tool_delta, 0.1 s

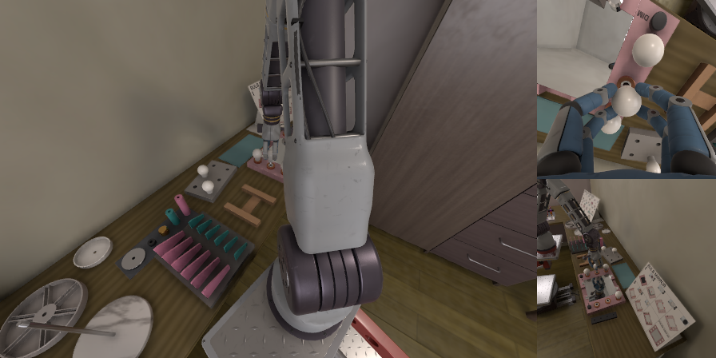R 10 468 601, -1 100 0, -10 0 -99, 23, tips 19 -20 146, 18 20 146, -18 20 146, -18 -20 146. Base. Camera 571, 0 72 70, 100 0 0

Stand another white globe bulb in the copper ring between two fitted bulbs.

R500500503500500500485t500505499i500491497m500492498r500510496
